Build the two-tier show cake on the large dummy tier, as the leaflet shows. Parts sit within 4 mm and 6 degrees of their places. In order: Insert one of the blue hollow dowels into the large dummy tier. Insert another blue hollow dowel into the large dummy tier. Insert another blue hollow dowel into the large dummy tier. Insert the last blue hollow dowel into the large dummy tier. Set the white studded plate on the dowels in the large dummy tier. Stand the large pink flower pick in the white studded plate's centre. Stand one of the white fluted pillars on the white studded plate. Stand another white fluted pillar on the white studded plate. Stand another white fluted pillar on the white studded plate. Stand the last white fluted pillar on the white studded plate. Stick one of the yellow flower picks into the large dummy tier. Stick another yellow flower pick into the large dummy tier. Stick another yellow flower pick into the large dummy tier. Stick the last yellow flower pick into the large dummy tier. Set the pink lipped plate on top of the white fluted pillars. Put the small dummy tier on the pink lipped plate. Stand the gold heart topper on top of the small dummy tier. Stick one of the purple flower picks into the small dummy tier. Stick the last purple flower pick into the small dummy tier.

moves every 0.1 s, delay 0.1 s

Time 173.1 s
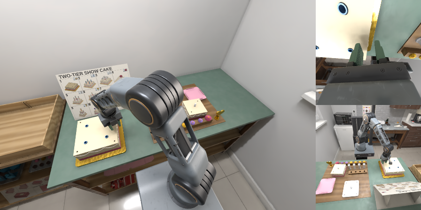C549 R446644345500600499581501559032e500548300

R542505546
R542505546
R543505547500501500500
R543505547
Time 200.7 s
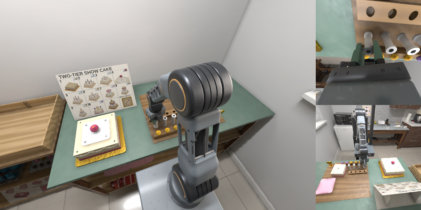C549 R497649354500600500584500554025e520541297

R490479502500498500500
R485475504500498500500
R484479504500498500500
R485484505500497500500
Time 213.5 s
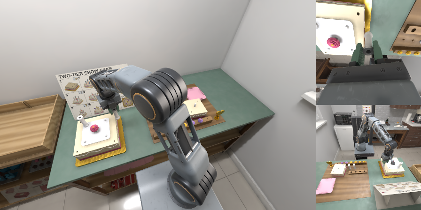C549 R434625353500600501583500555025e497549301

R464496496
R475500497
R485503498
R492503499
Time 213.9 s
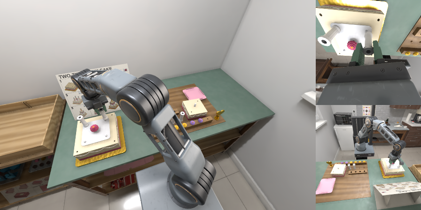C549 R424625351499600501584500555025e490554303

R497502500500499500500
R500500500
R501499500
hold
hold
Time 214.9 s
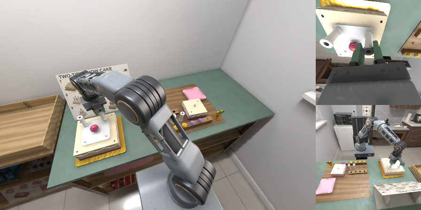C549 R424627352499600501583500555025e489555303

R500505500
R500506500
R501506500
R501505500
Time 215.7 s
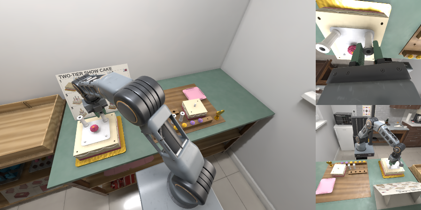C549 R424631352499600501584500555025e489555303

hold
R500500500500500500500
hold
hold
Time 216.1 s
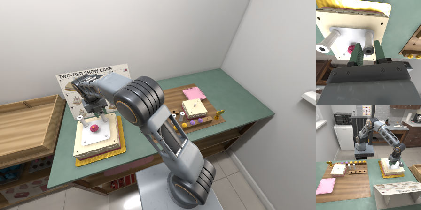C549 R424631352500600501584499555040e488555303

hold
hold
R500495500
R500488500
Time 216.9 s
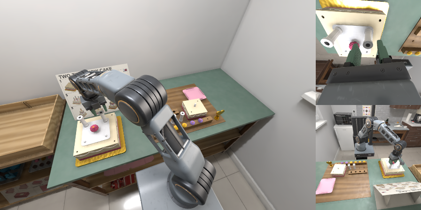C549 R427624351500600501586499551043e492553302

R547499504500506500500
R556504505500505500500
R554507505500504499500
R547508505500503499500
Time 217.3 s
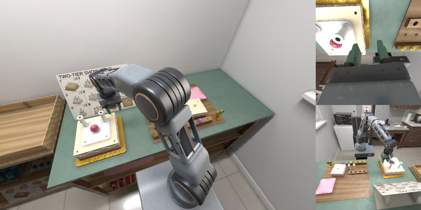C549 R448626353500600501590500544043e504545298

R536507504
R528505503500501500500
R524505503500502500500
R524505503
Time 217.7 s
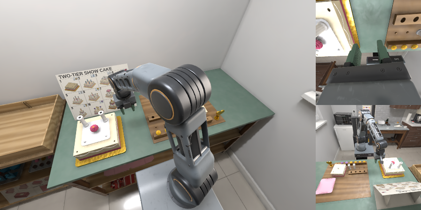C549 R462628355500600501591500542043e511542296

R534507504499501499500
R548510506500502499500
R557512507500503500500
R560512507500503500500
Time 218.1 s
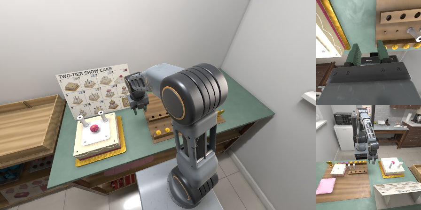C549 R482633357500600500592500539043e518540294

R560512508500503499500
R560513508500503499500
R555512507500503500500
R548510506
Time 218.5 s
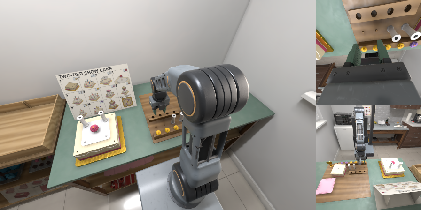C549 R510639361499600500594501535043e524540294

R538508505500502499500
R530506504
R521507503500501499500
R514509502500502499500
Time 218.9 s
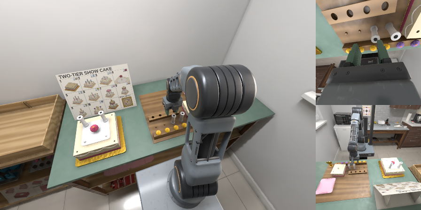C549 R521641362500600500594500533043e527540296

R510510502
R507508501500501500500
R504505501
hold
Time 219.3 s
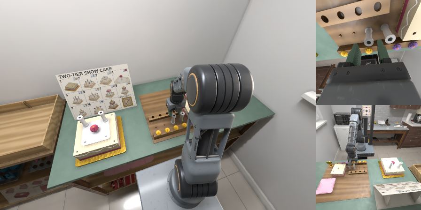C549 R524645363500600500595500532043e528541298

hold
R500507500
R500514500501501500500
R500517500
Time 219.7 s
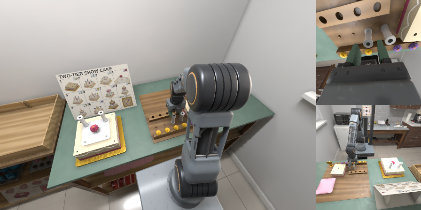C549 R524649363500600500595500531043e528542300

R500515500
R500511500
R500507500
hold
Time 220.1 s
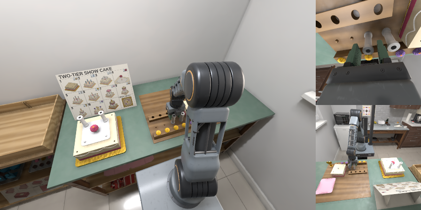C549 R524653363500600500595500531043e528543304

hold
R500500500
hold
R500500500500500500478
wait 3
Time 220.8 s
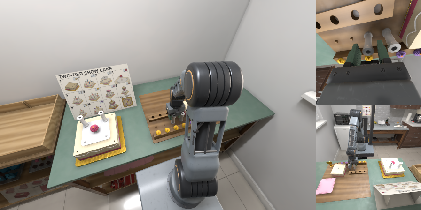C549 R524653363500600501595500531037e528543304

hold
hold
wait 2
R500499500500500500494
R500493500
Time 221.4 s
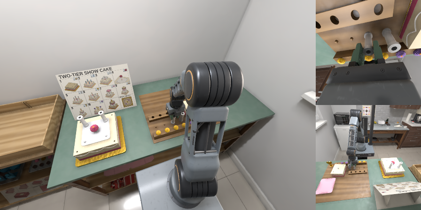C549 R524653363500600501595500531026e528543304

R500487500
R499485500500499500500
R495484499
R482480493500498500500
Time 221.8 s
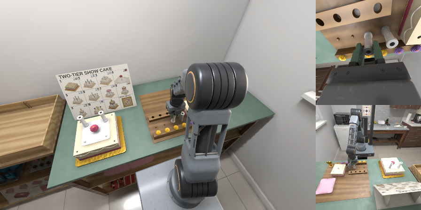C549 R524648363500600501595500532026e528541299

R469477488500496500500
R461479484500496500500
R458483483499496500500
R462487484499497501500
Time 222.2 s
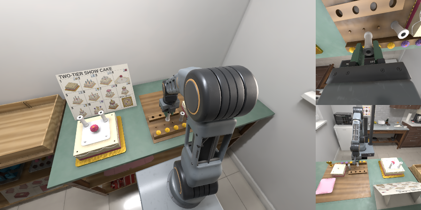C549 R510639357501600501593499536026e525539290

R469490487500498501500
R478493490500498500500
R482495493
R478494492499498501500
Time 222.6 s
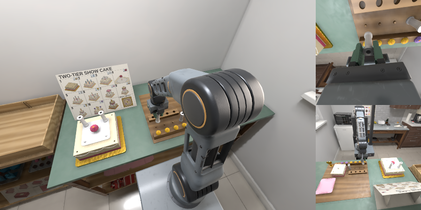C549 R498635352501600501592499539026e524538286

R469492488500497501500
R457490483500497500500
R449488479500496500500
R445488478499495500500
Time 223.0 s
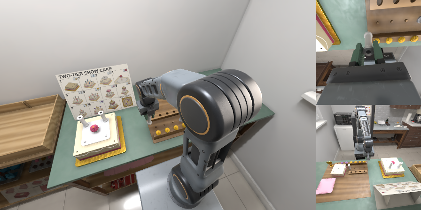C549 R482631346501600501590499543026e522538285

R443488478499495501500
R442489479500495501500
R443490478500494501500
R445492479499494501500
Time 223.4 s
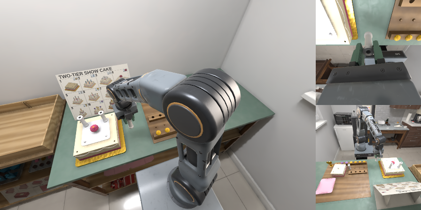C549 R457626336501600501587499550026e514540286

R448494481499495500500
R454496485500495500500
R462497487500496501500
R471498490500497501500
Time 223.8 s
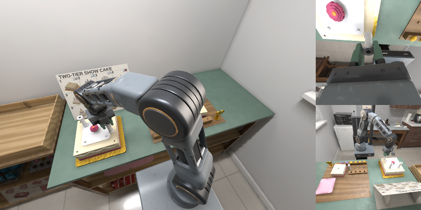C549 R436623328501600501582499557026e503543288

R478500493500497501500
R479500494500497500500
R476500493500497500500
R469501490500496500500
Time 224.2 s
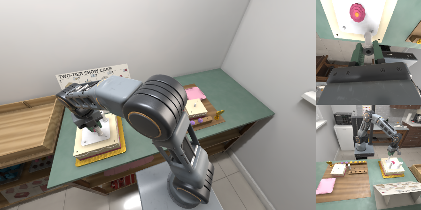C549 R425622325500600501580499560026e496546289

R463502488500496500500
R466505488500496500500
R473507491500497501500
R483506495
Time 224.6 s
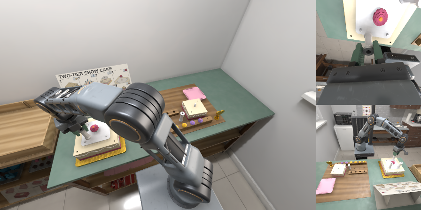C549 R411624320501600501576499565026e486552290

R491505497
R496503499
hold
hold
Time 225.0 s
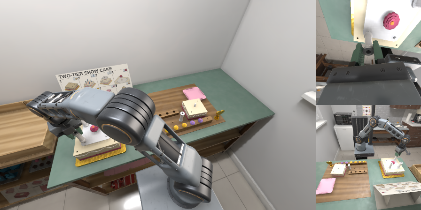C549 R407626319500600501576500565026e484554290

hold
R501501500
R501503500
R500505499
R500506499501499500500
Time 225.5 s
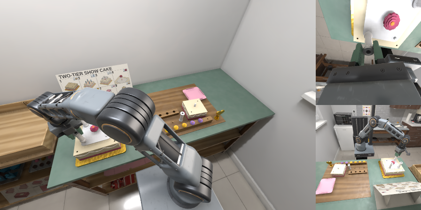C549 R407627319500600501576500565026e483554290

R500505500
R501505500
R501506500
R500506500
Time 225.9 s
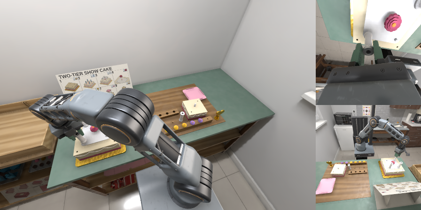C549 R407630318500600502575499566026e483554290

R500505500
R500503500
hold
hold
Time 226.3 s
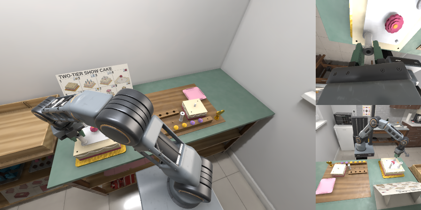C549 R407631318500600502575499566026e483555290

R500500500500500500517
hold
hold
hold
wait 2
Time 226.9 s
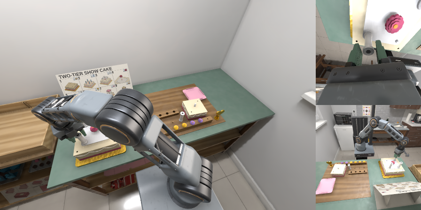C549 R407631318500600502575499566043e483555290

hold
R500495500
R500488500
R501484500500502500500
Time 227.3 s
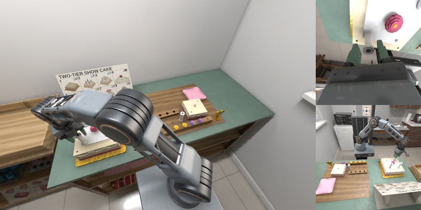C549 R407628318500600502575499566043e483554290

R503485501500503500500
R514489505500505500500
R531492511499507500500
R546497516499507500500
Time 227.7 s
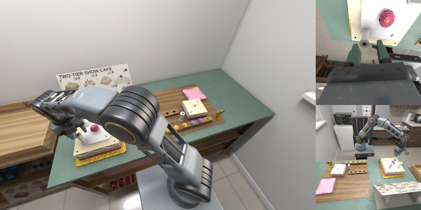C549 R414624321500600501580499560043e490550290

R555502520500506500500
R559506522500505499500
R560508522500504499500
R559510522500503500500
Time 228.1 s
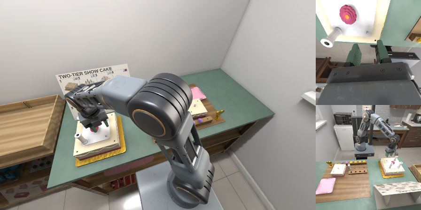C549 R439626330500600501584500554043e505542289

R559511522500503500500
R559511522500503499500
R559511523500503499500
R559511523500503499500
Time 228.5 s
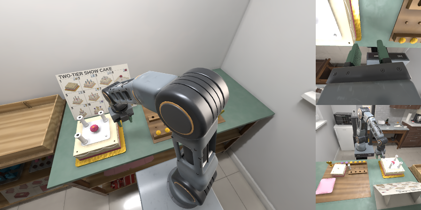C549 R468632341500600501587500549043e516539287

R559511522500503499500
R559511522500503500500
R559511523500503500500
R559511523500503499500
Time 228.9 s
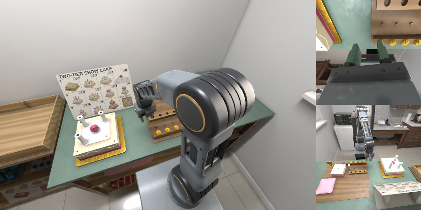C549 R491636349499600500589501546043e523538287

R559511523500503499500
R559511523500503499500
R558510522501503499500
R552508520501503499500
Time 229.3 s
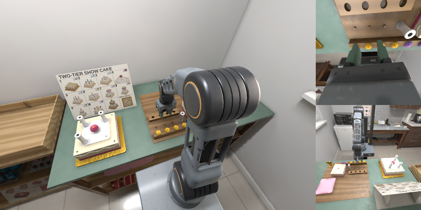C549 R516640359499600500591500541043e527539292

R544506518500502499500
R535505515500502499500
R528503511500502499500
R521502509500503499500
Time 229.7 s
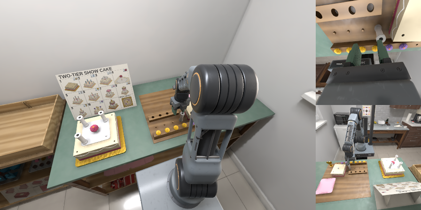C549 R533642365500600500592500538043e530541298

R516503507500505499500
R511505505500505500500
R507506503500504500500
R503505502
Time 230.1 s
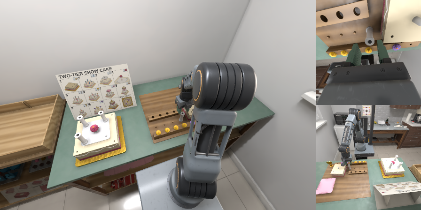C549 R538644367500600500595500532043e532542302

R501502502
hold
R500500500
hold
R500505499
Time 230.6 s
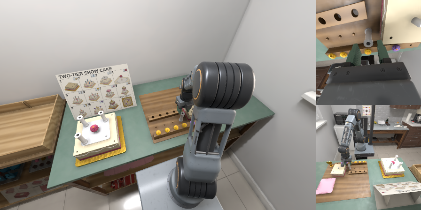C549 R538645368500600500595500531043e532542302

R501512499
R501516499500501500500
R500516500
R500512500
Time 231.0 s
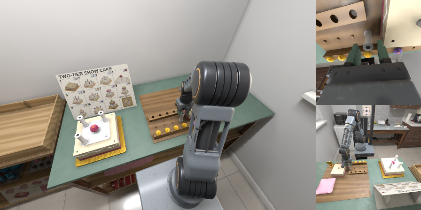C549 R538652367500600500595500531043e532544306

R500508500
hold
R500501500
hold
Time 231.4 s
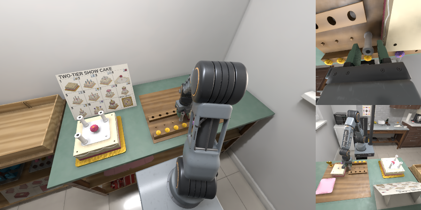C549 R538653367500600500595500531043e532544307

hold
R500500500500500500478
hold
hold
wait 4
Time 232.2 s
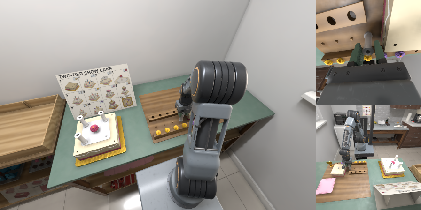C549 R538653367500600500595500531026e532544307

hold
R500500500500500500494
R500495500
R500488500
R499485500501499500500
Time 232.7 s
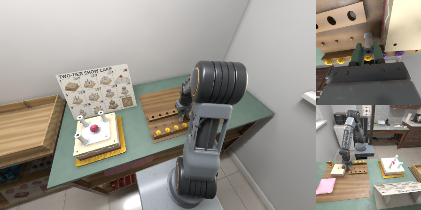C549 R538652367500600500595500531026e532544305

R498485499
R487483494500497500500
R472480487499496500500
R460482482500495500500
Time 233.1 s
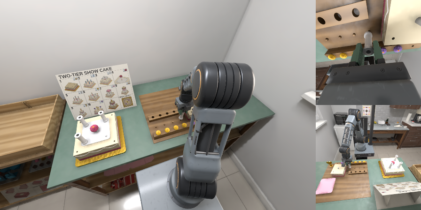C549 R534644366500600501594499534026e530541298

R456486480500495501500
R459490481499496501500
R464493483499497500500
R473496487
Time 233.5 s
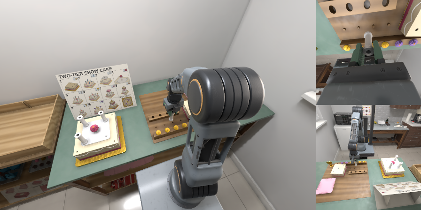C549 R514638356501600501592499540026e527539289

R480497491500499501500
R480497491500498501500
R475496489
R464494484500497500500
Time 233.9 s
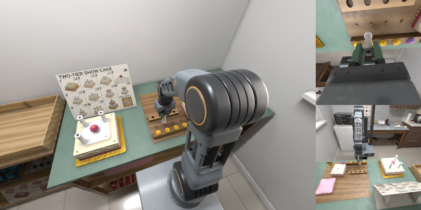C549 R506637353500600501591499542026e526538286

R452492479499496500500
R445491477499495501500
R443491478500495501500
R443490478500495501500
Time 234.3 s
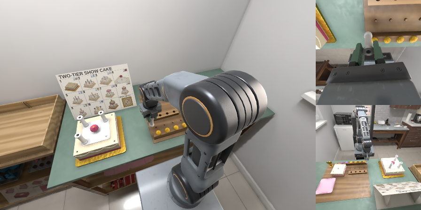C549 R485633344500600501588499548026e523538284

R443490479500495501500
R445490482499495501500
R449490485499495501500
R456491488500495500500
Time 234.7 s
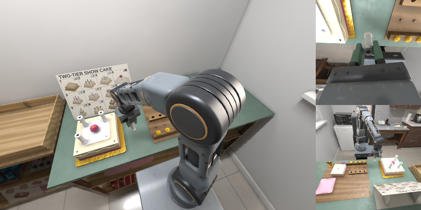C549 R461629335500600501584500554026e515539286

R464493491500496500500
R472494495500497501500
R479495497500498501500
R480495497500497500500
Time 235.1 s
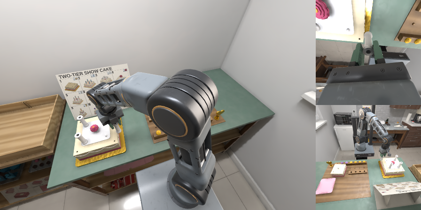C549 R445626331500600501581500559026e509541287

R475495496500496500500
R472497494500496501500
R474500492500496501500
R482503493500496500500
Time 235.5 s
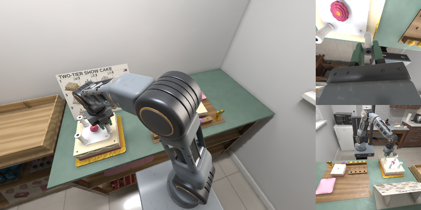C549 R435624329500600501578500563026e502543289

R491505494500497500500
R498504496
hold
hold
